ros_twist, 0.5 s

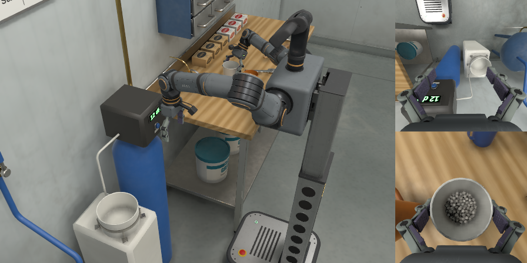R 521 -548 951, 28 50 -82, 87 -50 0, 106. L 402 336 1193, 0 0 -100, 0 100 0, 106. Camera -183 1319 2135, 34 -69 -64, -90 -43 -1

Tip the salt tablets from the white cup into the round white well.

right_twist: {linear: {x: -0.001, y: 0.000, z: 0.000}, angular: {x: 0.00, y: -0.01, z: 0.00}}
right_gripper: {position: 0.076}
left_twist: {linear: {x: 0.000, y: 0.000, z: 0.000}, angular: {x: 0.00, y: 0.00, z: 0.00}}
left_gripper: {position: 0.106}
